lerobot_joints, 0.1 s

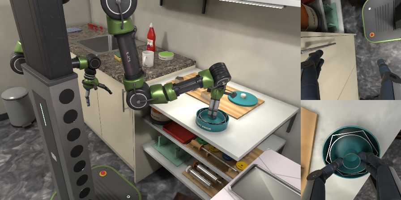R joints 43 3 108 35 -92 124, 431 -459 920, -2 1 -100, -93 -36 2, 34, tips 0 -26 145, 12 25 147, -12 25 147. L joints -17 -40 127 0 -107 0, 214 179 825, 34 -10 -94, -89 28 -35, 126, tips 0 75 145, 12 -74 147, -12 -74 147. Torso joints 683. Base. Camera -460 -886 1526, 63 59 -50, 70 -72 2
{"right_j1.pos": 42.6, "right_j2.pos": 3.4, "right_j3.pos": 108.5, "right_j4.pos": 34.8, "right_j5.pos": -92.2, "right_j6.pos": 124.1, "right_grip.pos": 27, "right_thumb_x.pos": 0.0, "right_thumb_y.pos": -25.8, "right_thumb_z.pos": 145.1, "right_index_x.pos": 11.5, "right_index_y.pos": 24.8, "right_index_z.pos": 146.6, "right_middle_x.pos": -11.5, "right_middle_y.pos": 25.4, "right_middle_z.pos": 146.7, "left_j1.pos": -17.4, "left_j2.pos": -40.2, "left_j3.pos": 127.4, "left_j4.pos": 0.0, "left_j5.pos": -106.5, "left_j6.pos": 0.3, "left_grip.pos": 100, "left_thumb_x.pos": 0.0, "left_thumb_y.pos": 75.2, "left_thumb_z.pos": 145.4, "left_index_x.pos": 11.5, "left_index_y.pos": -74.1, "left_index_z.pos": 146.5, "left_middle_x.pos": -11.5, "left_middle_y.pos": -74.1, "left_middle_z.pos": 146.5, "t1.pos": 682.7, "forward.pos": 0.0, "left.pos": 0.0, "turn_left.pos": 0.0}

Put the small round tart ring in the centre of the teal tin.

{"right_j1.pos": 42.6, "right_j2.pos": 2.6, "right_j3.pos": 105.9, "right_j4.pos": 34.8, "right_j5.pos": -89.3, "right_j6.pos": 122.2, "right_grip.pos": 15, "right_thumb_x.pos": 0.0, "right_thumb_y.pos": -15.0, "right_thumb_z.pos": 142.0, "right_index_x.pos": 11.5, "right_index_y.pos": 14.8, "right_index_z.pos": 144.3, "right_middle_x.pos": -11.5, "right_middle_y.pos": 16.9, "right_middle_z.pos": 144.6, "left_j1.pos": -17.4, "left_j2.pos": -40.2, "left_j3.pos": 127.4, "left_j4.pos": 0.0, "left_j5.pos": -106.5, "left_j6.pos": 0.3, "left_grip.pos": 100, "left_thumb_x.pos": 0.0, "left_thumb_y.pos": 75.2, "left_thumb_z.pos": 145.4, "left_index_x.pos": 11.5, "left_index_y.pos": -74.1, "left_index_z.pos": 146.5, "left_middle_x.pos": -11.5, "left_middle_y.pos": -74.1, "left_middle_z.pos": 146.5, "t1.pos": 682.8, "forward.pos": 0.1, "left.pos": 0.0, "turn_left.pos": 0.0}
